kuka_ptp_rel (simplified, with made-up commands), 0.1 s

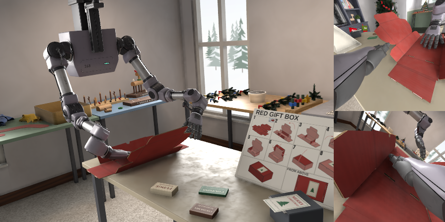R joints 19 0 65 50 -89 -97, 459 -119 727, -1 22 -98, -7 97 22, 30, tips 56 104 74, 30 143 97, 5 155 101, -20 145 97, -44 123 85. L joints 19 18 75 65 -77 -36, 524 252 816, -19 -43 -88, -81 58 -11, 30, tips 56 -104 74, 30 -143 97, 5 -154 102, -20 -142 102, -45 -123 84. Torso joints 493. Base. Camera 1822 -834 1366, -78 58 -23, 61 79 -9

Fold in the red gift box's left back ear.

R: PTP_REL {A1 0.08, A2 0.01, A3 -0.08, A4 0.00, A5 0.01, A6 -0.02}
R: GRIP(28.6)
L: PTP_REL {A1 0.14, A2 -0.48, A3 0.95, A4 -1.24, A5 -0.05, A6 5.06}
L: GRIP(30.1)
